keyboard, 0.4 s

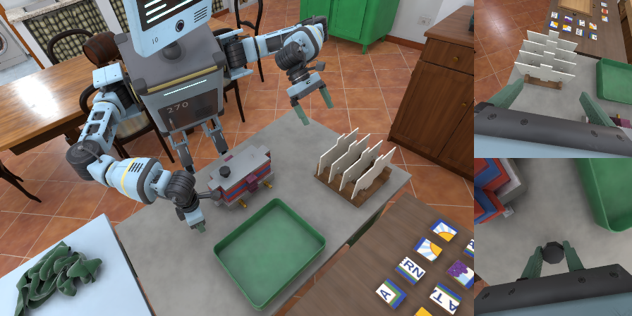R -235 760 418, 1 100 0, 40 0 -92, 39. L 192 578 698, 40 76 -52, -79 -1 -61, 110. Base. Camera 810, -11 73 67, 99 14 0

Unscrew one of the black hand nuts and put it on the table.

R> f17 x4
